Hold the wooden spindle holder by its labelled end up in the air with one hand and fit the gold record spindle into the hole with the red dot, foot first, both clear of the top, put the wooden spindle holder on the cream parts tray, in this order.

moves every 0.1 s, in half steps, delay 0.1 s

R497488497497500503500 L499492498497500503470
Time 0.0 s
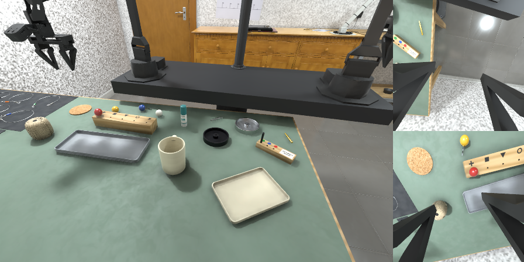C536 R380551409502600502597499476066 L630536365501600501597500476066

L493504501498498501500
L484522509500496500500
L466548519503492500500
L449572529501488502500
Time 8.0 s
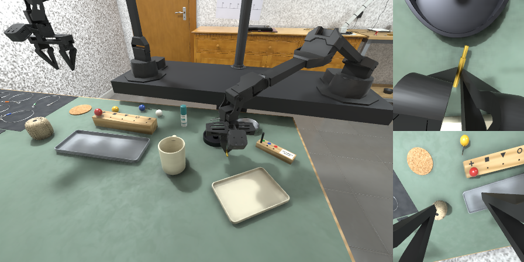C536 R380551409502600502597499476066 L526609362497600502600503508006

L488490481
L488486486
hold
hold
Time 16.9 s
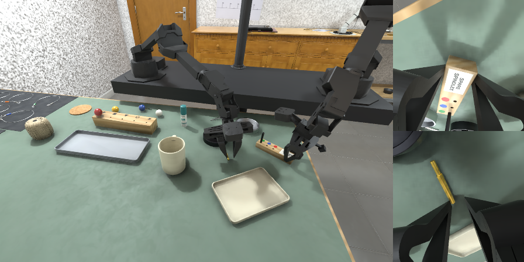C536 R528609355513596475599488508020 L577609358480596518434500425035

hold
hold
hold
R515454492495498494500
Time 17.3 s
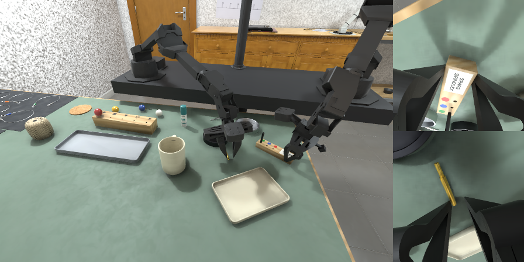C536 R528609356513596477599489510020 L577609358480596518434500425035

hold
R512454492
R506458492496496495500
R503462492496494498500
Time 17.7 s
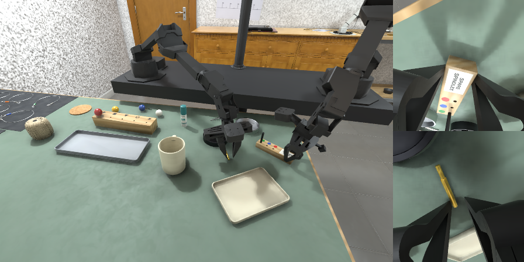C536 R527610357513597478599489511020 L577609358480596518434500425035

R504458489
hold
hold
R504458486495500497480
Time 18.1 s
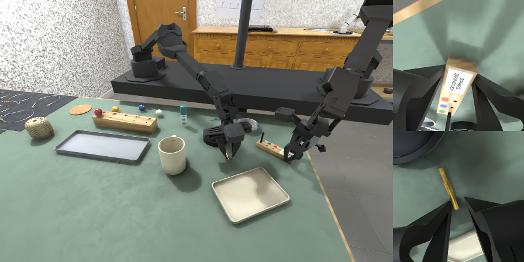C536 R527610357513597478599490513020 L577609358480596518434500425035

hold
hold
hold
hold
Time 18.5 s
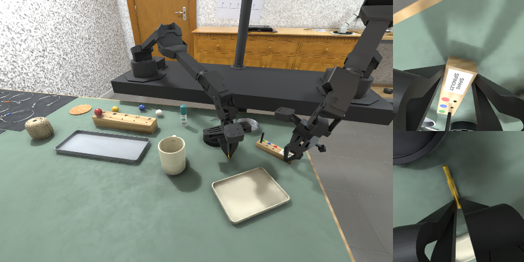C536 R527610357513597478599490513006 L577609358480596518433500425035

hold
R510432484492500494500 L494464490495500504500
R511408482491500492500 L494442490494500505500
R511380482489498491500 L498418494492500507500
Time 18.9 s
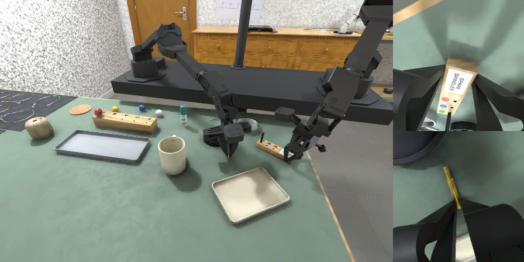C536 R527609357512597479599490513006 L577608358480596518433500425035

R511360482488496489500 L496402498
R506354476484492485500 L489402499492500507500
R500352470479488479500 L477410499492500507500
R496350459472480471500 L466422501492502507500
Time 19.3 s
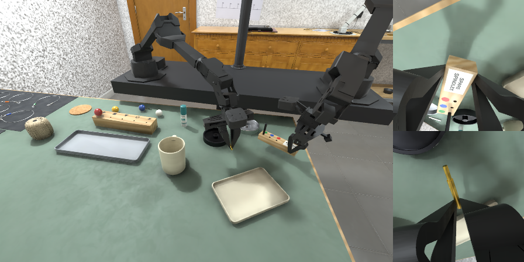C536 R528596356517595475597487518006 L577597358479596516434498425035

R492350451468476467500 L457432500491502505500
R489352448465474464500 L451438498490502506500
R489354451466474461500 L449440497490502506500
R492356454464474459500 L449442497
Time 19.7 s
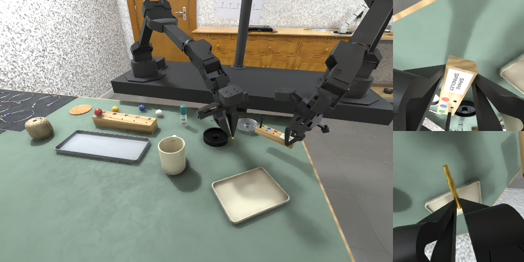C536 R526582351533589468592478533006 L573593360479597515434497425035

R493356458464472459500 L449440500491502508500
R491360463464472459500 L449440500490502506500
R489364470464474459500 L450442501
R489370475466474458500 L449448502
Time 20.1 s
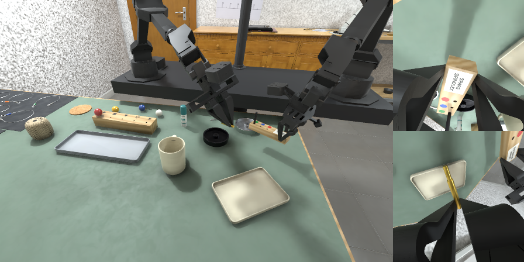C536 R524567345557573463576469556006 L566589361480597513433496426035

R490376482467474460500 L453456504491502505500
R489382491467474460500 L454462506493502504500
R489386499467474460500 L456466507494502502500
R488392505467474460500 L456466507
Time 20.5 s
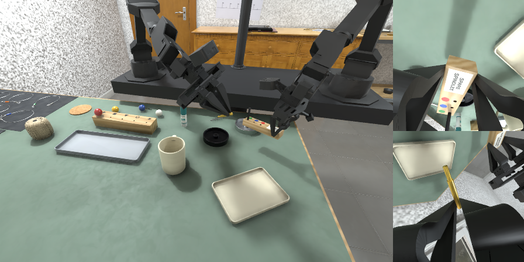C536 R522557344575555464560467573006 L561585363480597511432494426035

R487400509469472458500 L454466506
R483422515470472460500 L454466506494502502500
R482446519473472460500 L454464506
R481458524473472460500 L454464508494502502500
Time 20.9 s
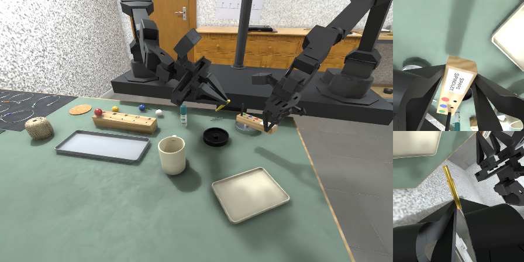C536 R520549346589534470540471587006 L555582365480597510432494427035

R482466531474472461500 L454464508494502502500
R482474540474472464500 L456464507
R481476546474472464500 L456464507494502502500
R481480551472472466500 L456464507
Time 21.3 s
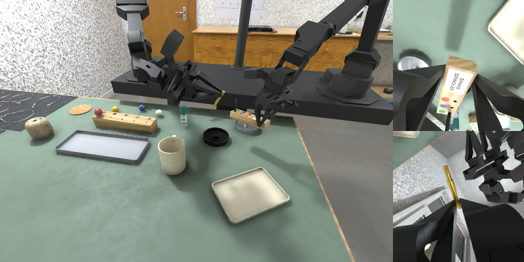C536 R517546351597513482520480596006 L549579367481598508432493427035

R478486557472470466500 L456464507494500502500
R478490562471470464500 L454464508
R477496565473470463500 L454464508493502504500
R477500568474472464500 L454462508
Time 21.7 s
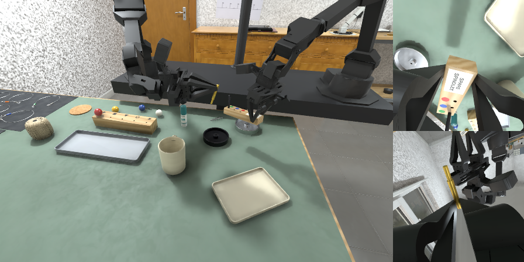C536 R514546361600494498501494600006 L544576368481598507432492428035

R479504569474472467500 L454462508
R484504570475472469500 L457462509495502504500
R493502568476474470500 L463466506495500504500
R513494558480478477500 L469470504
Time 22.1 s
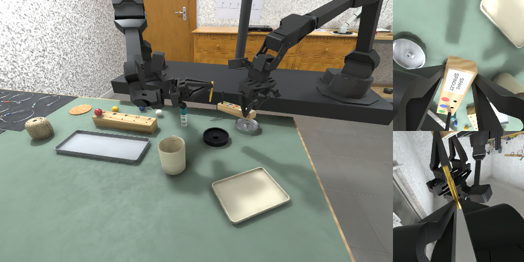C536 R511549372596478515487509599006 L538573370481598505431490428035

R534480545485484483500 L476474503495500504500
R543460531488490489500
R541444520489496491500
R526442509488500492500
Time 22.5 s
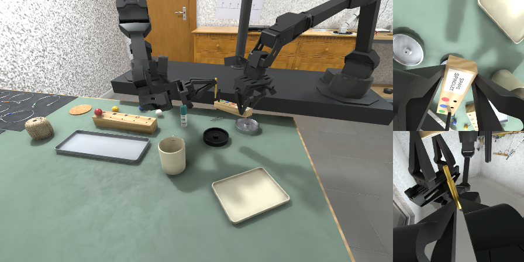C536 R516548378594474523480514597006 L536572370481598504431489429035

R513444499 L490482498
hold
hold
R506468498492502497500
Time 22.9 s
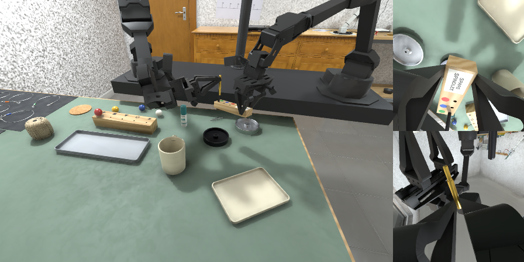C536 R518547379594473523481515597006 L536572370481598504431489429035

R513482499495502497500
R524490503
R536500508496500498500
R543510510499500498500
R545514509
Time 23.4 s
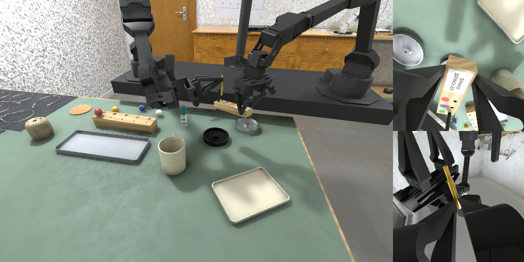C536 R521548379594474523481516597006 L536572370481598504431489429035

R538510504499500498500
R528506499
R517500493
R508496491
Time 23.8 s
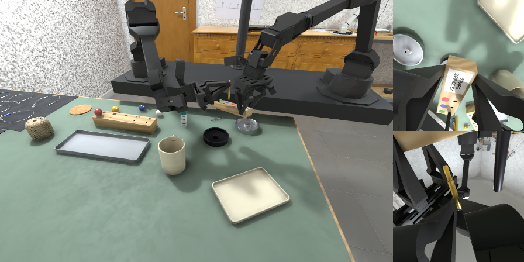C536 R527553381594474523480514597006 L536572370481598504431489429035

hold
hold
hold
R502490493493504495500 L490482498498498504500
R502496493490504495500 L490482498500496503500
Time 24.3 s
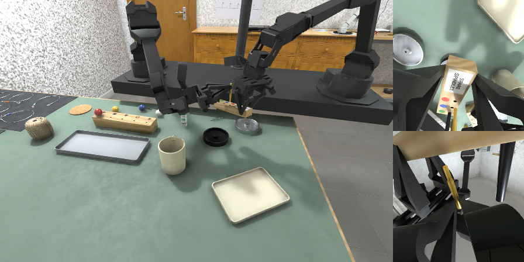C536 R527554381594474523480514597006 L536572370481598504431489429035

hold
R502492496
R502486496495502497500 L492482499498498504500
hold
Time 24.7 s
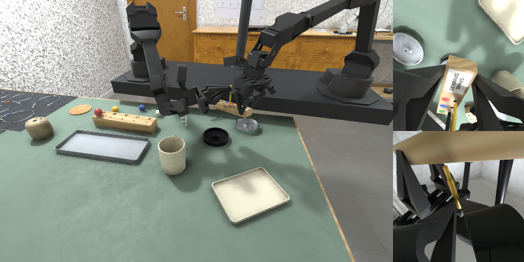C536 R527555380594474522482517597006 L536572370481598504432490427035

hold
R502486496500500497500
R502490496503500500500
R502494496504500499500
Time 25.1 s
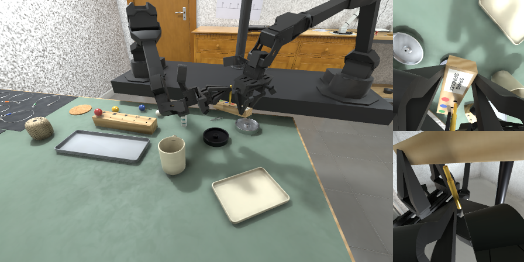C536 R527556380594474522481516597006 L536572370481598504432490427035

R502498496503500500500
R502498496 L492482499497504505500
R502494496 L490482498497506505500
R502490496502500499500 L490482498497504505500
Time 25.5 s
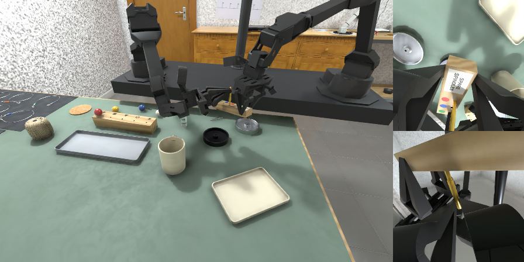C536 R527557380594474522481514597006 L536572370481598504431490428035

L492482499498498504500
L492482499498494504500
R502486496495502497500 L493482498498492504500
R502486496492502497500 L493482498498496504500
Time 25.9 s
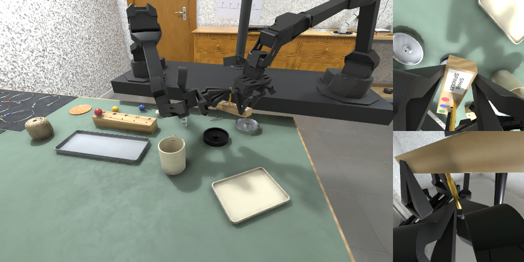C536 R527557380594474522481513597006 L536572370481598504433490427035

R503486497490502495500 L493482498498502504500
R503486497495502497500
R503486497499500498500
hold
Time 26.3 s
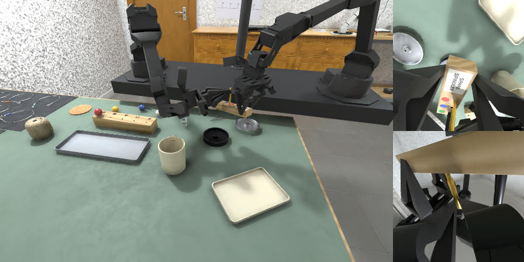C536 R527557380594474522482515597006 L536572370481598504432490427035

hold
hold
R502488496499500496500
R500492494
R500494494
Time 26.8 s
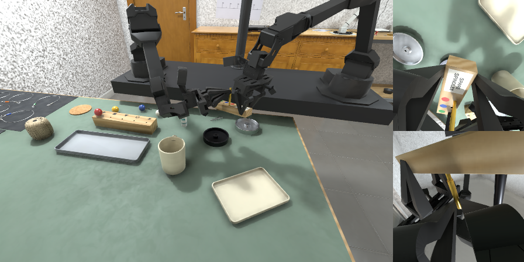C536 R527558380594474522481513597006 L536572370481598504432490427035

R501494492499500496500
R499494490
R499492490
R499490493
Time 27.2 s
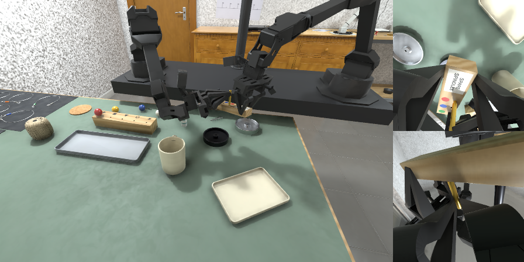C536 R527560380594474521481512597006 L536572370481598504432490428035

R499486493
hold
hold
R499484493496500495511
hold
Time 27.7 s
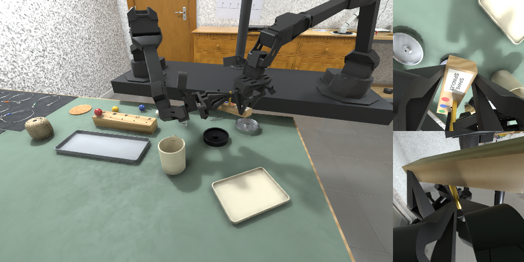C536 R527560380594473521481512597006 L536572370481598504432490427035

hold
hold
R495472494
R486456493493502495500
R472448493490502495500
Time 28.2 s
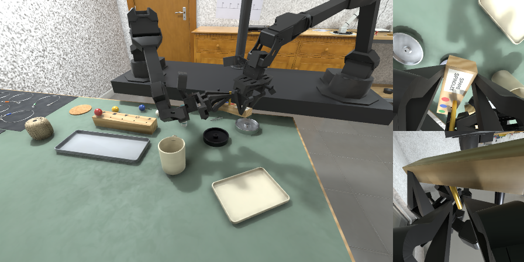C536 R527560380594473522481512597017 L536572370481598504432490427035

R457446490
R443444486488500495500
R436450485489500496500
R440456486
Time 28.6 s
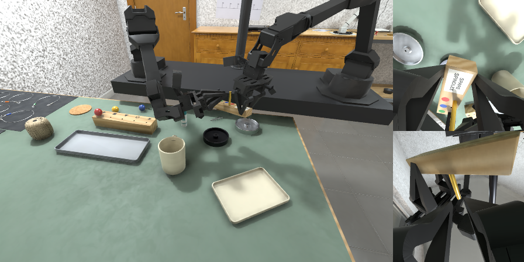C536 R521558379594473522481514597017 L536572370481598504432490427035

R451458490
R468460494
hold
hold
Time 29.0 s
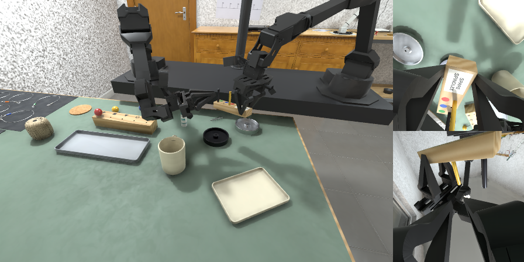C536 R513558377594473521482514597017 L536572370481598504432490427035

hold
hold
R497460500 L495486486500494506500
R494458500 L498492470501486507500
R492454499493500498500 L505502448502474509500
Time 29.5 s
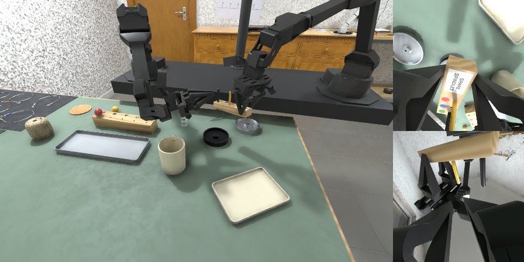C536 R513558377594473522482514597017 L536572370481598504432490427035

R489452499 L511510424505464509500
R486450499 L516518409505458509500
R483448499 L516520400505454509500
R484448500 L514520397506452510500
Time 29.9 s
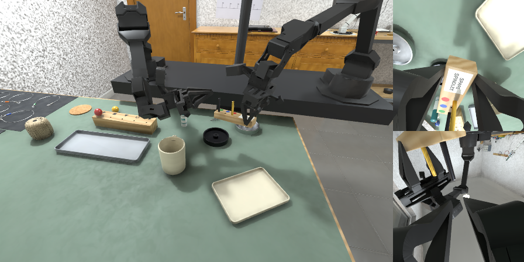C536 R512556377594474522482514597017 L540577358479598504450492414035

R484448500 L514520397506452510500
R484448500 L512520396506452510500
R483450502 L512520396505452512500
R483450502 L514520397504452510500
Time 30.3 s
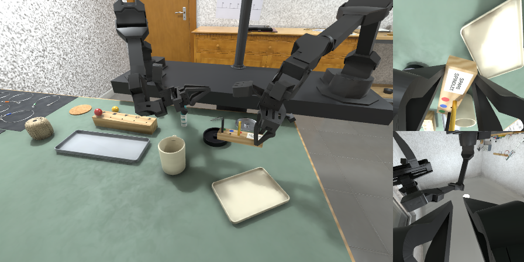C536 R510553377594474522482514597017 L543583343475597503475496403035

R482450500 L514520397505454509500
R484450500 L513522403505456509500
R484450500 L511526410504460510500
R487454501 L509530428502468509500
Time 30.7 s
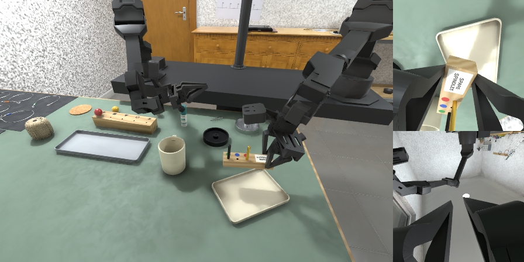C536 R508551377594474522482514597017 L547590329473596500500500400035

R490458501 L502532445501478507500
L496530469
R496462501 L494522484498496504500
L492508491
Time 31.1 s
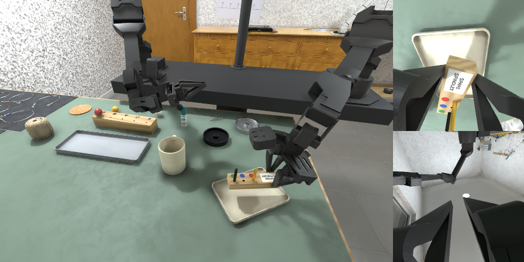C536 R507550377594474522482514597017 L549598324472596500509502400035

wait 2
L491484492
hold
L488490495
L486496496495502504500
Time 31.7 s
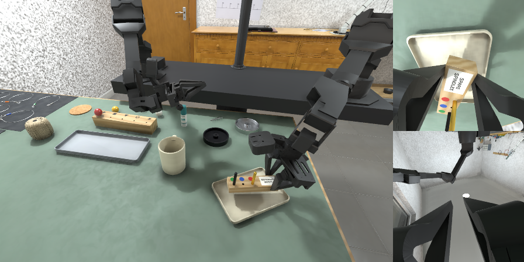C536 R507550377594474522482514597017 L549600324472596500509502400035

L483506496494502505500
L482512497
L482514495494502505500
L483510493494502505500
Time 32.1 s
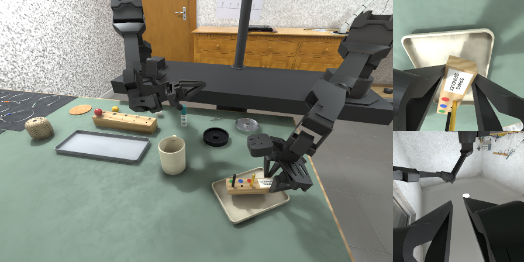C536 R507550377594474522482514597017 L548603323471596499508501400035

L485504492
L485496489
L486490491
hold
